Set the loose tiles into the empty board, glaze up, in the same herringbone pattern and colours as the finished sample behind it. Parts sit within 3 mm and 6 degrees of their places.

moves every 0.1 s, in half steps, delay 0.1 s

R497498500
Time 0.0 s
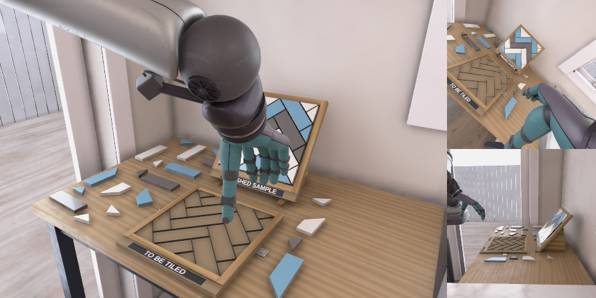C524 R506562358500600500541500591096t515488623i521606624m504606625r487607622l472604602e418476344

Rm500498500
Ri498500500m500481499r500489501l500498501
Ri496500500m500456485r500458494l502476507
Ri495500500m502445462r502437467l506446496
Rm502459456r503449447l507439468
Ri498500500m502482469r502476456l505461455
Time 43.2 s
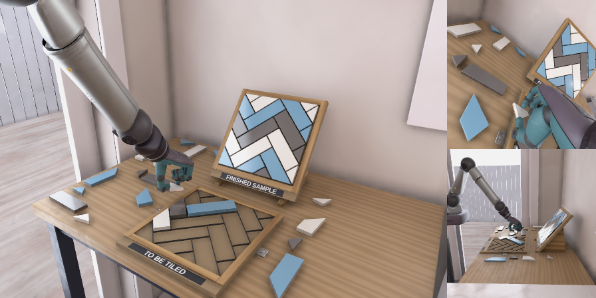C524 R469611448500600500562500579011t518528607i518564608m506544567r490542559l478540554e427487380

R580512523501488498500
R550512513
hold
hold
hold
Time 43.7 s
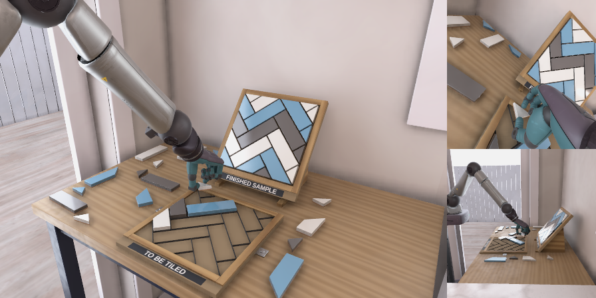C524 R485613452500600500555500583010t518528607i518563608m506544567r490542559l478540554e431495387

Rt499501499i501497499
Rm500500501r500500501
R500500497l500500501
R500510497i500496498
R500520497
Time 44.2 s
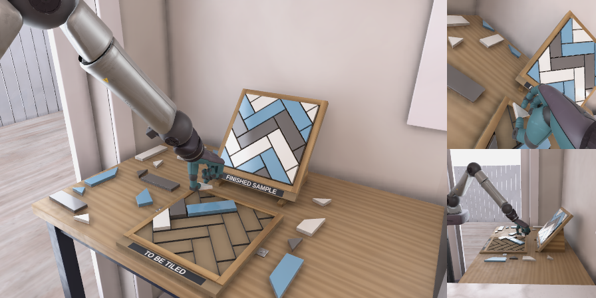C524 R485613453500600500555500583010t517528606i518563608m506544567r490542559l478540554e431495386

R501526498500498500500
R501526498
hold
R498508499
hold
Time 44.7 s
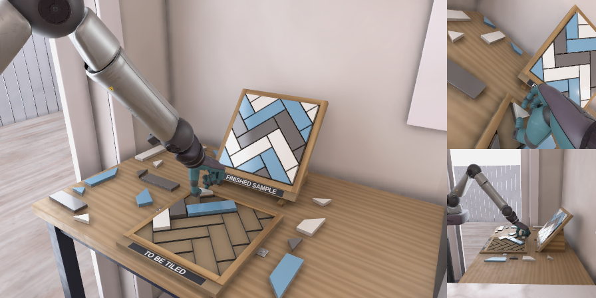C524 R485617452500600500555500584011t517528607i518563608m506544567r490542560l478541555e435498385

hold
hold
Rt499500499i500498499
Rt500501500i500500501
Rt500498500i500502500
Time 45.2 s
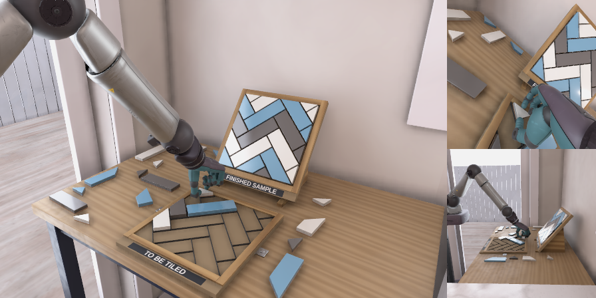C524 R485618453500600500554500584011t517527606i518563608m506544567r490542560l478541555e435498385

Rt500496500i500505500
Rt499490501i498512500m500500502r500500502l500500501
Rt498490502i498513500m500500504l501499503
Rt499493500m500500505
Rm500500504r500500502l501499503
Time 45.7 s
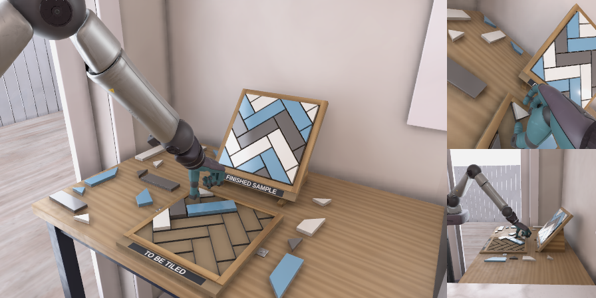C524 R485618452500600500554500584027t516517608i516576608m506544570r490541562l478540556e435498385

Rm500500503r500500502
Rr500500502l500500502
Rr500500502
hold
R498492499r500499501
R496482499r500499501
R484472498500506500500
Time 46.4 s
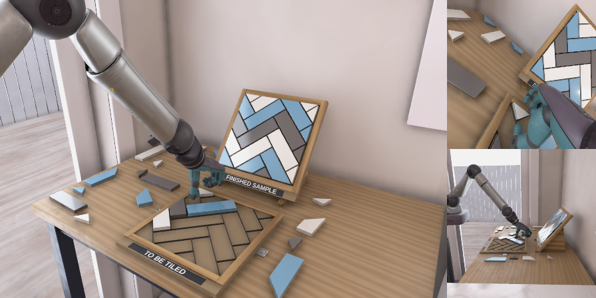C524 R485617452500600500555500584030t516516607i516578608m506544574r490541565l478539559e435498385

R460464498500516500500
R428464498500530500500
R395470496500542500500
R371480494500552500500e404444537
R355492492500558500500e403452543
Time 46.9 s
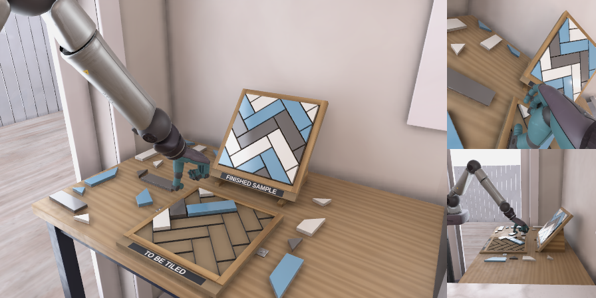C524 R473611453500600500568500573030t516516607i516578608m506544574r490540566l478539559e425490388

R358504489498558499500e413468543
R368514489498552499500
R395522489497542500500
R427526492497528500500
R457524494497516500500
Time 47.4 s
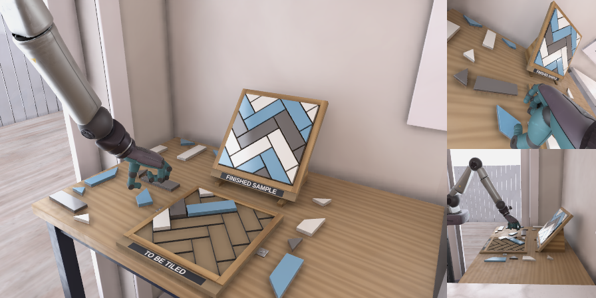C524 R448613452500600500589500545030t516516607i516578608m506544574r490540566l478539559e410484396

R481516496500508500500
hold
hold
hold
hold
R500514497
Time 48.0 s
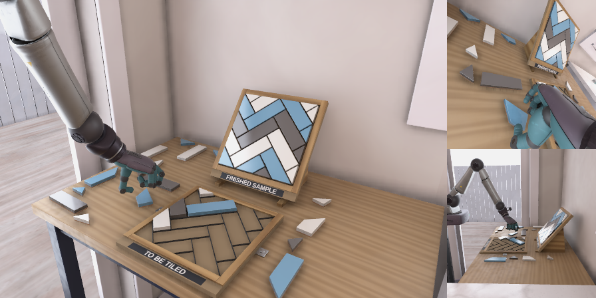C524 R444615451500600500592500540030t516516607i516578608m506544574r490540566l478539559e408485399

R500528497
R500534497
R500530500
R500518500
hold
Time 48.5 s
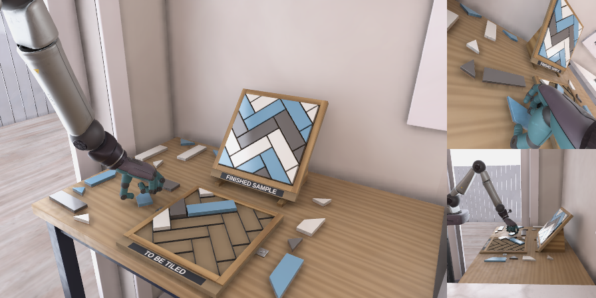C524 R444621451500600500592500540030t516516607i516578608m506544574r490540566l478539559e411488402

hold
R500500497
hold
hold
Rt501505500i501496500
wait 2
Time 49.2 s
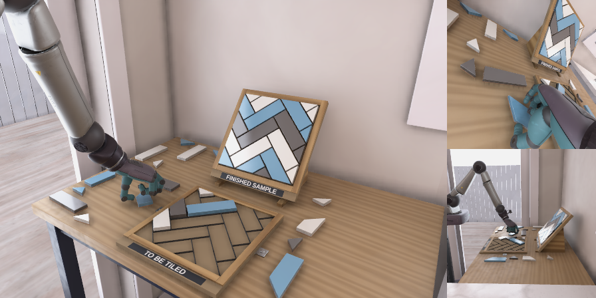C524 R444621451500600500592500540026t516518607i516576608m506544574r490540566l478539559e411489402

Rt500503500i500495500
Ri500495500
Ri500495500
Rt500497499i500499499
Rt500500499i500498499
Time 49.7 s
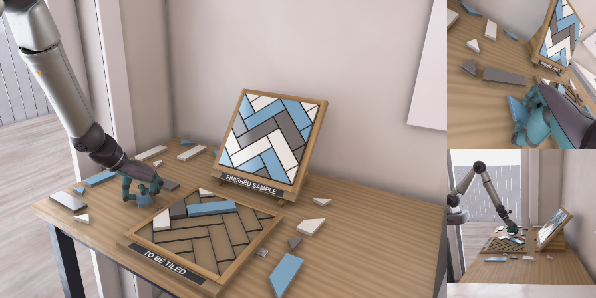C524 R444621451500600500592500540021t516521607i517570608m506544574r490540566l478539559e411489402

Rt500502499i500497498m500500497r500500498l501500498
Rt500504499i501496498r500500497
Rt501505499i501494498m500500497l501500497
Rt500505499i501493498m500500497r500500497
R501498498t500506498i501492498m500500497r500500497l501500498
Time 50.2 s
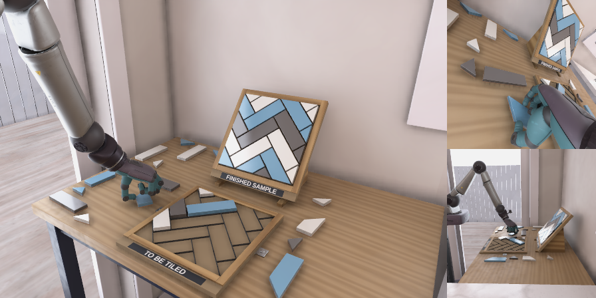C524 R444621451500600500592500540020t517521607i517570608m506544571r490540563l479539557e411489402

R500494500m500500497l501500498
R500486500m500500497r500500497l500500498
R500476500
R504468498m500500497r500501497l500500498
R510460497500502500500
